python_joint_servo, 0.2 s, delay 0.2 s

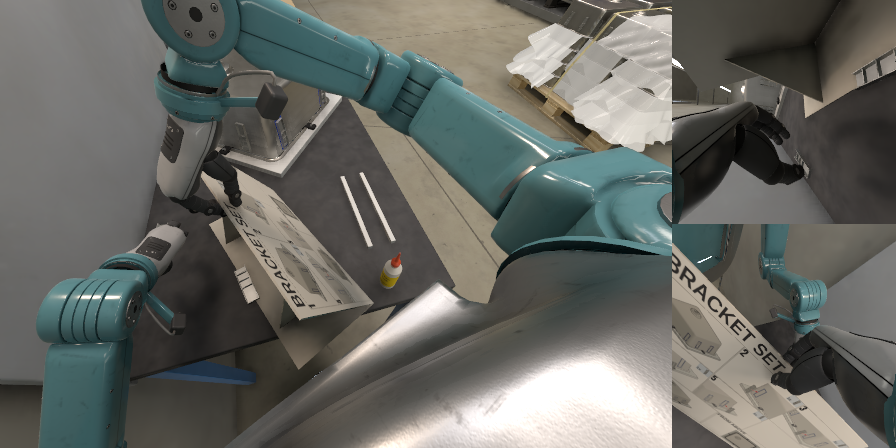R joints 90 23 -62 108 90 -94 -15, 425 -44 1027, 10 -26 -96, -9 96 -26, 0, tips 16 40 124, 21 52 125, 3 53 125. L joints 26 13 -33 123 -1 -77 -19, 523 105 875, 51 30 -81, -66 74 -14, 46, tips 15 -16 125, 21 -77 125, 4 -77 125. Torso joints 258. Base. Head -35 55. Camera 147 -41 1301, 47 -33 -82, -57 -82 0
right.servo_j([1.574, 0.407, -1.076, 1.877, 1.579, -1.641, -0.265])
right.gripper.move(0.000)
right.move_thumb(0.016, 0.040, 0.124)
right.move_index(0.021, 0.052, 0.125)
right.move_middle(0.003, 0.053, 0.125)
left.servo_j([0.454, 0.224, -0.568, 2.144, -0.018, -1.340, -0.337])
left.gripper.move(0.046)
left.move_thumb(0.015, -0.016, 0.125)
left.move_index(0.021, -0.077, 0.125)
left.move_middle(0.004, -0.077, 0.125)
torso.move(0.258)
base.move(0.000, 0.000, 0.000)
head.move(-0.612, 0.961)

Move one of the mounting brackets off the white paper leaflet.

right.servo_j([1.572, 0.404, -1.077, 1.879, 1.576, -1.637, -0.260])
right.move_thumb(0.020, 0.064, 0.113)
right.move_index(0.019, 0.034, 0.116)
right.move_middle(0.004, 0.045, 0.121)
left.move_index(0.021, -0.077, 0.126)
head.move(-0.612, 0.960)
